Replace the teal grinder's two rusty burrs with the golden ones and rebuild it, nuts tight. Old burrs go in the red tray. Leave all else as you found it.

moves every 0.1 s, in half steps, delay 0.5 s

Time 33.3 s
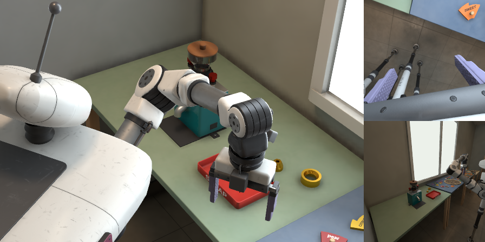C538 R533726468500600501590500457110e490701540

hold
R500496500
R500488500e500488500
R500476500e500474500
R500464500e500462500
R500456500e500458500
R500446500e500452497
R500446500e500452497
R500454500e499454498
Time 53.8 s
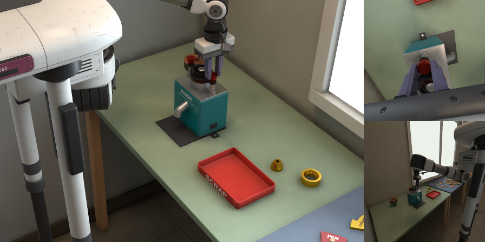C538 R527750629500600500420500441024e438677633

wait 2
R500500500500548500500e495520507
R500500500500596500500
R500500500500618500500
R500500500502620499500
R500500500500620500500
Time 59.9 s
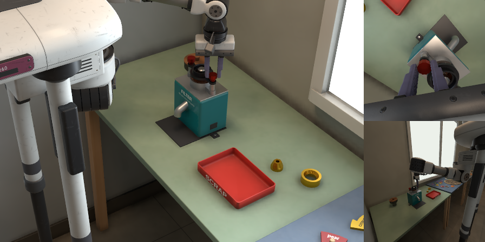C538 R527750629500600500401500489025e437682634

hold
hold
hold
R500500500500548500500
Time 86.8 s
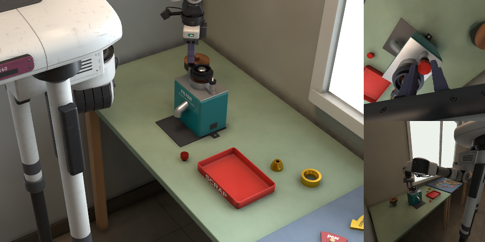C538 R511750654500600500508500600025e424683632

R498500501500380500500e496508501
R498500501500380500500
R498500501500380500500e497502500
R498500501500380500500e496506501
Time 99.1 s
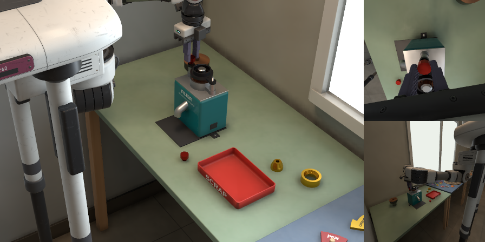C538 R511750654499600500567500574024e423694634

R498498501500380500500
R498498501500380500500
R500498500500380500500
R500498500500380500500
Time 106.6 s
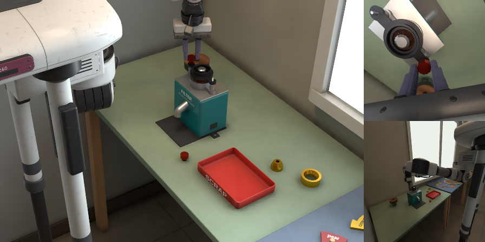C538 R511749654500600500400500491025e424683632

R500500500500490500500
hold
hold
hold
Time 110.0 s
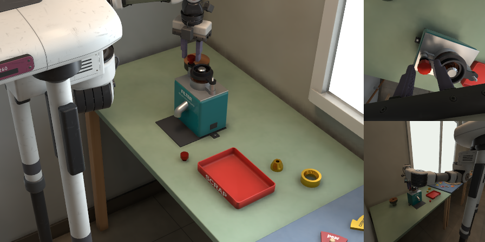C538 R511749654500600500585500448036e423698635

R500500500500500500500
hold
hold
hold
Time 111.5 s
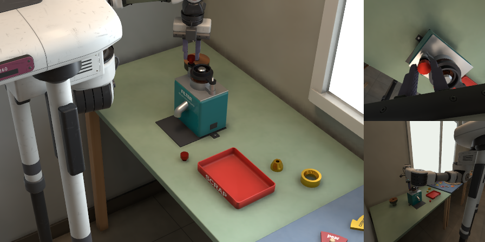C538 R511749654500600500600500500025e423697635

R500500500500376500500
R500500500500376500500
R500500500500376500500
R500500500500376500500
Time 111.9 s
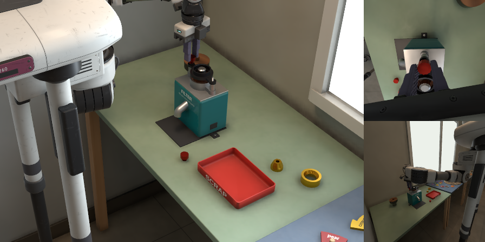C538 R511749654500600500562500578025e423694634

R500500500500376500500
R500500500500376500500
R498500501500376500500
R498500501500376500500
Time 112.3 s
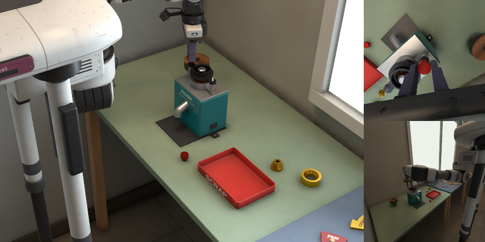C538 R511749654500600500478500598025e423691634

R498500501500374500500e502480496
R498500501500376500500
R500500500500376500500
R500500500500376500500
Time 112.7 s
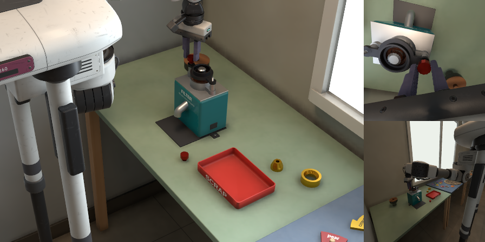C538 R511749654500600500410500544025e423686633

R498500501500384500500
R498496501500426500500
R498494501
R500494500501494502500
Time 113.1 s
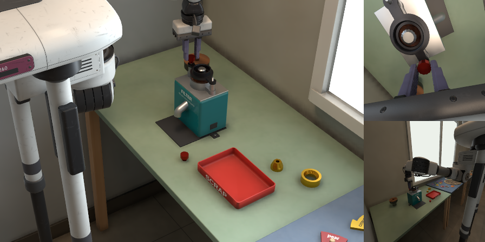C538 R511749654500600500410500457025e424681632

R500498500
R500500500500500500500
hold
R500498500
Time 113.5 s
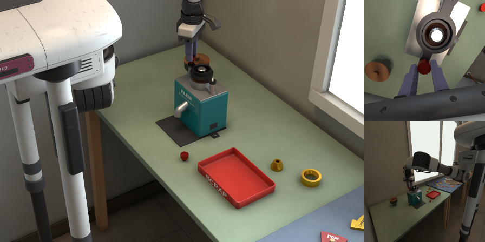C538 R511749654500600500464500407025e425676630

R500486500
R496476501500504500500
R480480502500514500500e476512497
R459494499500528500500e453536498
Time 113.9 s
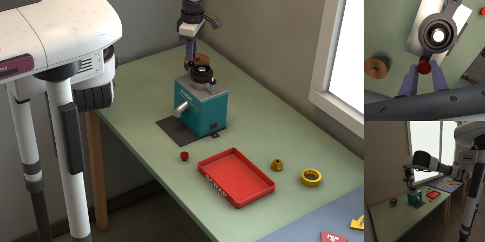C538 R511748654500600500467500406025e425675630

R429522498500554500500e430548493
R406546500500578500500e412548482
R401564499500596500500e411552474
R406574500500606500500e420556472
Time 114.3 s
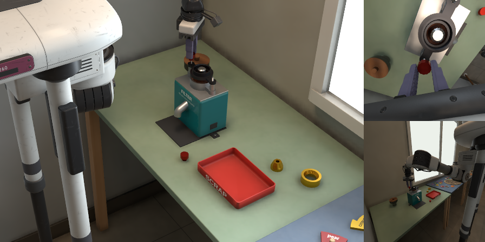C538 R511746654500600500466500406025e425674629

R416582499501610502500
R425588499501610502500
R435598499500610500500
R443606499500610500500
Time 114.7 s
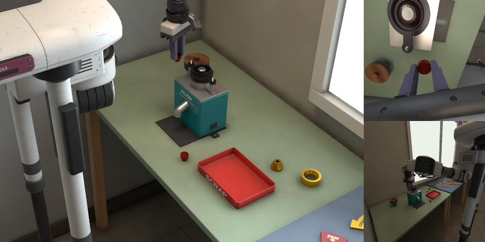C538 R498750654500600500434500425025e411683627

R459614499500600500500
R472612498501586502500
R484592500501556502500
R494566500500528500500
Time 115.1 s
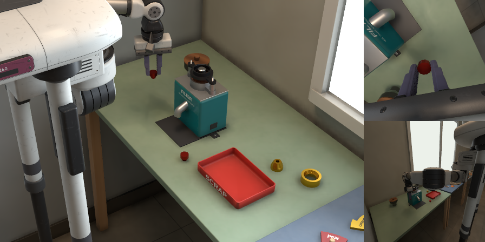C538 R480766654500600500400500492025e396694621

R500540500
R500522500
R502510499
hold
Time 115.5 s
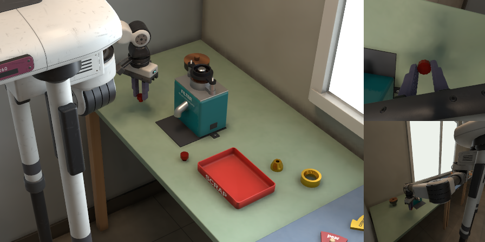C538 R470790654500600500420500559025e391706619

hold
R500504500500500500510
R500500500500500500513
hold
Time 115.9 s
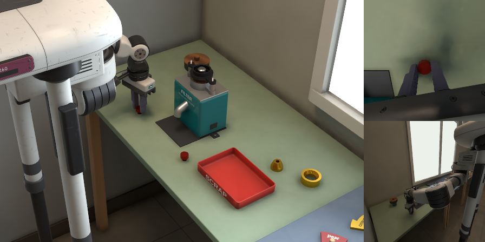C538 R469799654500600500428500569025e391710619

hold
hold
R502496499
R500484500e499496498
R500466500500504500536e493488495
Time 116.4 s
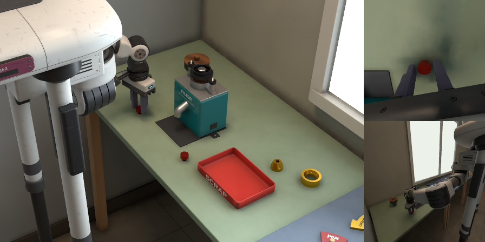C538 R469799654500600500428500569033e391710619

R504434499500520500500
R509404498500542500500
R519384497500560500500
R532380494500574500500
R549384489500584500500
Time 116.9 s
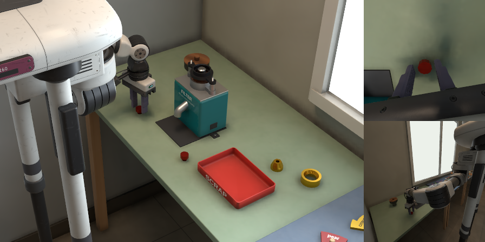C538 R470798654500600500428500569038e391710619

R563392484500588500500e540458521
R579404481498590501500e555470532
R589414480498592501500e567474537
R602430477500592500500e581480541
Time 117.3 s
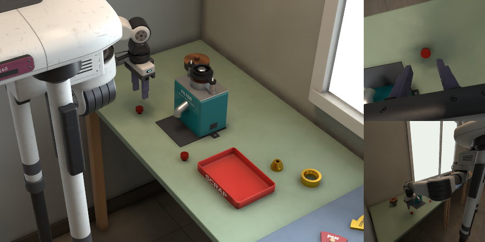C538 R471783653500600500443500582046e391700618

R609444476500588500500e589486541
R614466472500578500500e598500542
R609488473500568500500e598508536
R585514479500550500500
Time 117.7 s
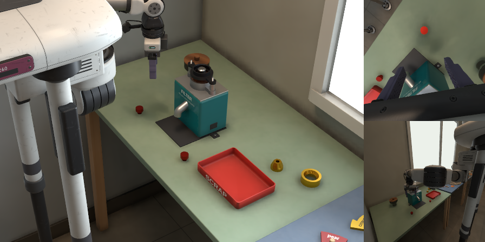C538 R482759650500600500501500600074e398690622

R553532488500534500500
R523538496
R506536498500506500500
R500522500
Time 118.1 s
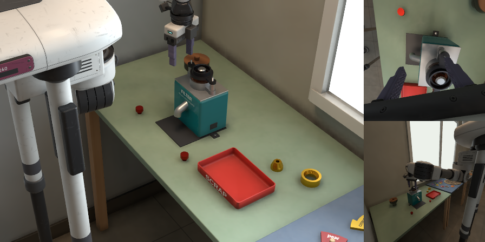C538 R503745645500600500561500579074e417687631

hold
R500500500
hold
R500500500500500500475
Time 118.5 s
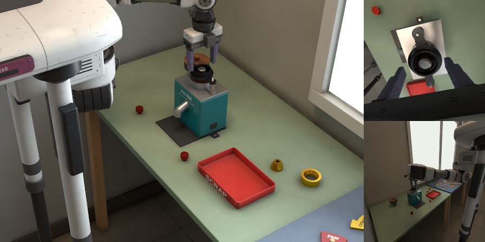C538 R519750642499600500584501555074e429691635

R500504500
R500506500500498500460
R500506500502498499460
R500502500502500499460
R500502500500500500490
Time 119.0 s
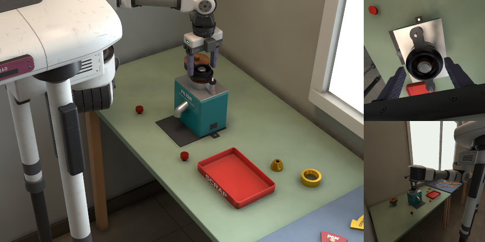C538 R519752641499600500584501554074e429692635

R500500500500500500490
R500490500500500500490
R500476500
R498464501
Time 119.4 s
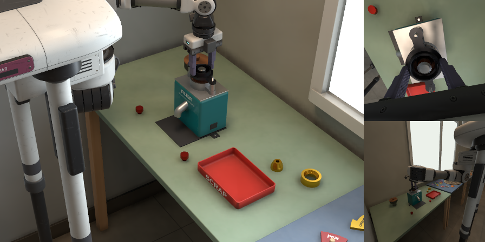C538 R519753641500600500584500554057e429692635

R500458500
R510444494
R522432486
R543436470
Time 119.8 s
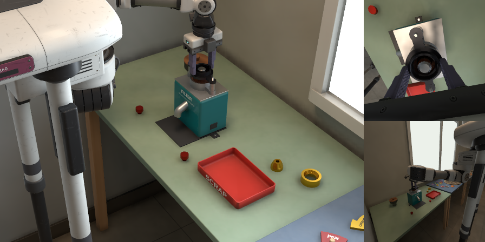C538 R519752641500600500584500554057e429692635

R562454456
R580486443
R589516438
R588550436
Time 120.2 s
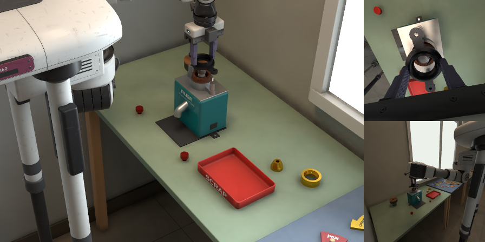C538 R520742641500600500584500554057e430688634

R580572443499502498500
R567592452
R555604460
R543614467
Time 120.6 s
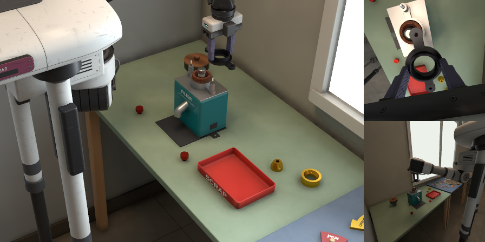C538 R534735631499600500584500554057e442682635

R536618474
R527622482
R518622487
R509618492
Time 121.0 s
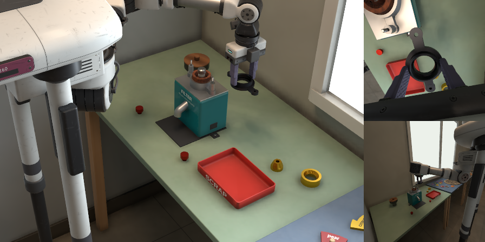C538 R550751619499600500584501554057e459688635

R505608493500502500500
R503586497
R502560499
R498536501
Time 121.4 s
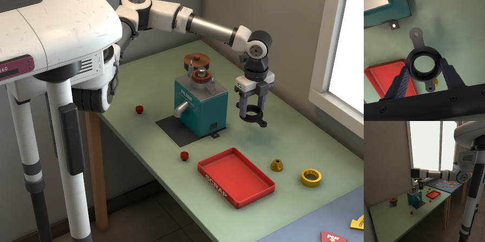C538 R557776614499600500584501554057e470700635

R497522500
R500508500
hold
hold
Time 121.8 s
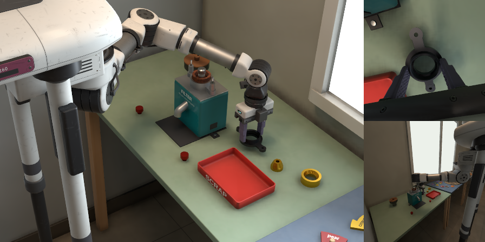C538 R559797613499600500585501553057e474712634

R500504500500500500513
R500500500502500499517
hold
hold
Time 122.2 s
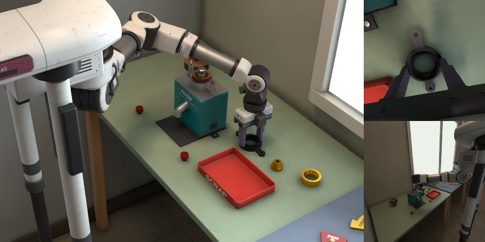C538 R558800613500600500585501553057e475714634

hold
R500496500
R500482500
R500462500
R498428501
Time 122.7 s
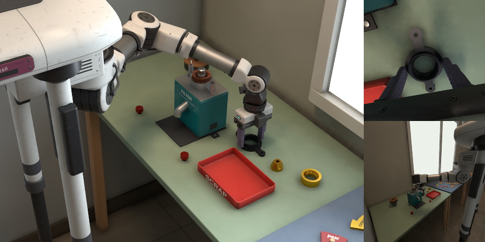C538 R558800614500600500585500553074e474714634

R495402504
R491382508e478444506
R485378513498498501500
R475378520
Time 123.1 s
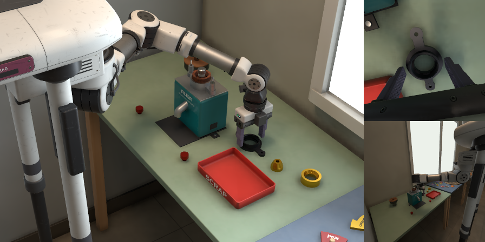C538 R558799613500600500585500553074e474713634

R464382526
R449392536
R435404547
R420428557
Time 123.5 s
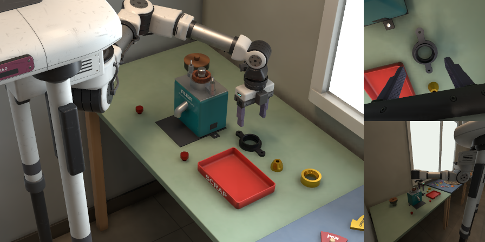C538 R557780614500600500585499553074e471704635

R409452566500498500500
R402482570
R403506569
R423522555
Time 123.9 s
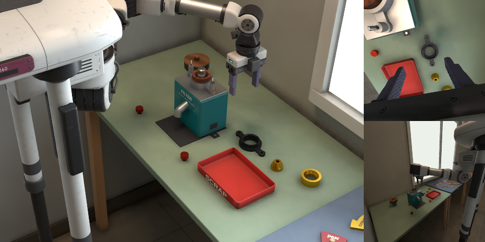C538 R550755619500600500584500554074e461691636

R446530539
R473538521
R490544506
R500542500
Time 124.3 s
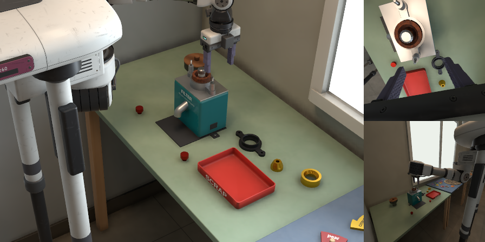C538 R529744634501600500584500554074e441686636

R502536499
R502522499
hold
R500500500
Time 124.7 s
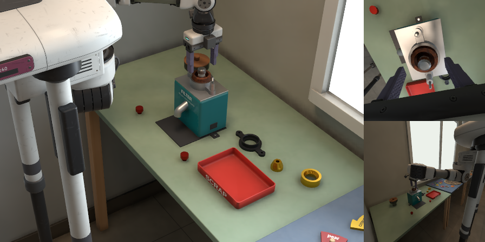C538 R519751642500600500584500554074e429689635

hold
R500500500500500500475
R500504500
R501506502500500500460
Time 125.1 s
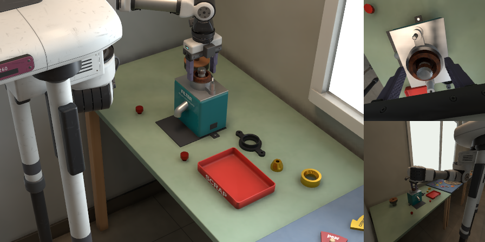C538 R519757641500600500584500554074e429693635

R501506502500500500460
R500502500500500500460
R500502500500500500490
R500498500500500500490
R500478500500500500490
R500454500
